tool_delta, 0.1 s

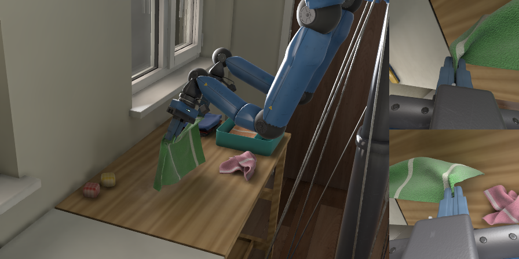R 53 623 1664, -31 93 -19, 40 31 86, 3. L -54 634 1438, -39 83 -40, 73 55 42, 7. Base. Camera 875, 2 39 92, 100 -4 0

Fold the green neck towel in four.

R497487504500500500497 L492494509500500505497 B500500500
